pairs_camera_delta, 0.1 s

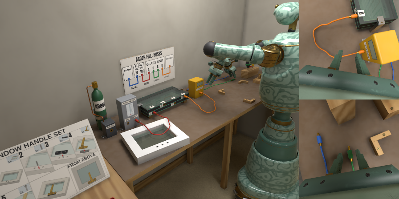R 785 -221 1952, 53 65 55, 43 35 -83, 38. L 452 -129 1576, -41 86 31, -19 -41 89, 38. Base. Camera 749, -9 -90 -43

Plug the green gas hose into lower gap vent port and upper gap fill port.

R: position x=+2 y=+20 z=+9 rotation rx=+0.1 ry=-0.1 rz=+0.0 | L: position x=+0 y=+0 z=+0 | base forward=+0 left=+0 turn_left=+0.0
